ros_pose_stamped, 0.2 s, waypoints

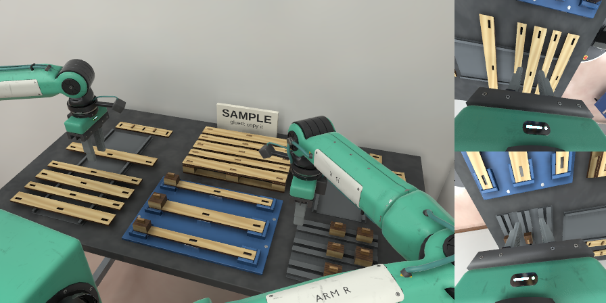R 574 -334 92, 0 0 -100, 99 11 0, 39. L 542 205 128, 0 0 -100, -99 -11 0, 34. Base. Camera -54 -440 731, 73 33 -60, 40 -91 -1
right_pose: {position: {x: 0.5738, y: -0.3343, z: 0.0924}, orientation: {x: 0.666, y: 0.746, z: 0.001, w: 0.000}}
right_gripper: {position: 0.0388}
left_pose: {position: {x: 0.5417, y: 0.2048, z: 0.1283}, orientation: {x: 0.745, y: -0.667, z: 0.003, w: 0.000}}
left_gripper: {position: 0.0338}
base: {forward: 0.0000, left: 0.0000, turn_left: 0.000}

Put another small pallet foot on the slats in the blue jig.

right_pose: {position: {x: 0.5676, y: -0.3873, z: 0.0903}, orientation: {x: 0.667, y: 0.745, z: -0.002, w: 0.001}}
left_pose: {position: {x: 0.5418, y: 0.2047, z: 0.1282}, orientation: {x: 0.745, y: -0.667, z: 0.003, w: 0.000}}
